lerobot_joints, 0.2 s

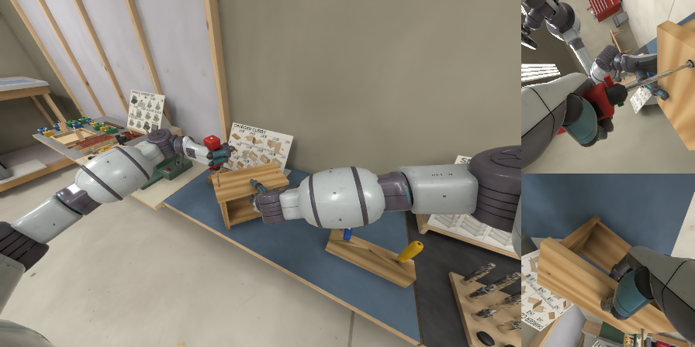R joints 114 15 -115 108 20 -47 -91, 716 228 968, 74 67 1, 2 0 -100, 11, tips 21 41 152, 30 73 154, 5 73 154. L joints 52 62 -21 96 -30 66 20, 706 299 1128, 71 -70 -9, 69 72 -10, 0, tips 12 -56 140, 27 -38 131, 8 -43 97. Torso joints 473. Base. Head 18 37. Camera 201 26 1449, 76 25 -60, 31 -95 0
{"right_j1.pos": 113.7, "right_j2.pos": 15.4, "right_j3.pos": -114.9, "right_j4.pos": 108.2, "right_j5.pos": 20.1, "right_j6.pos": -47.2, "right_j7.pos": -91.4, "right_grip.pos": 10, "right_thumb_x.pos": 20.7, "right_thumb_y.pos": 41.0, "right_thumb_z.pos": 152.4, "right_index_x.pos": 30.3, "right_index_y.pos": 72.7, "right_index_z.pos": 154.4, "right_middle_x.pos": 4.8, "right_middle_y.pos": 72.9, "right_middle_z.pos": 153.9, "left_j1.pos": 51.9, "left_j2.pos": 61.7, "left_j3.pos": -21.5, "left_j4.pos": 96.5, "left_j5.pos": -29.9, "left_j6.pos": 65.8, "left_j7.pos": 20.4, "left_grip.pos": 0, "left_thumb_x.pos": 12.2, "left_thumb_y.pos": -55.7, "left_thumb_z.pos": 140.4, "left_index_x.pos": 27.4, "left_index_y.pos": -38.2, "left_index_z.pos": 130.8, "left_middle_x.pos": 7.6, "left_middle_y.pos": -43.4, "left_middle_z.pos": 97.0, "t1.pos": 473.1, "forward.pos": 0.0, "left.pos": 0.0, "turn_left.pos": 0.0, "pan.pos": 18.2, "tilt.pos": 36.9}

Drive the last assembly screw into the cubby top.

{"right_j1.pos": 113.9, "right_j2.pos": 15.4, "right_j3.pos": -114.9, "right_j4.pos": 107.8, "right_j5.pos": 20.5, "right_j6.pos": -46.9, "right_j7.pos": -91.6, "right_grip.pos": 0, "right_thumb_x.pos": 30.0, "right_thumb_y.pos": 76.1, "right_thumb_z.pos": 138.1, "right_index_x.pos": 28.9, "right_index_y.pos": 45.8, "right_index_z.pos": 142.3, "right_middle_x.pos": 6.2, "right_middle_y.pos": 59.1, "right_middle_z.pos": 147.1, "left_j1.pos": 50.4, "left_j2.pos": 60.3, "left_j3.pos": -20.3, "left_j4.pos": 94.6, "left_j5.pos": -27.6, "left_j6.pos": 68.0, "left_j7.pos": 18.0, "left_grip.pos": 0, "left_thumb_x.pos": 17.4, "left_thumb_y.pos": -74.9, "left_thumb_z.pos": 132.8, "left_index_x.pos": 26.8, "left_index_y.pos": -34.6, "left_index_z.pos": 127.8, "left_middle_x.pos": 8.5, "left_middle_y.pos": -38.5, "left_middle_z.pos": 92.6, "t1.pos": 472.6, "forward.pos": 0.1, "left.pos": 0.0, "turn_left.pos": 0.0, "pan.pos": 18.2, "tilt.pos": 37.0}
